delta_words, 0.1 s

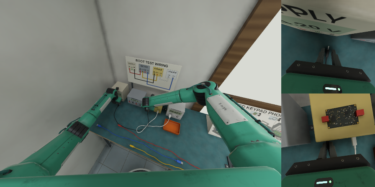R 78 733 527, 15 91 38, 93 0 -36, 11. L -224 750 606, 9 97 22, 93 0 -38, 24. Base. Camera 776, 0 71 71, 100 0 0

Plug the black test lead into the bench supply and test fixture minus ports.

R left 1 down 1 near 2 tipaway 0 close 11 L left 5 up 12 near 13 tipaway 4 tipright 2 B500500500
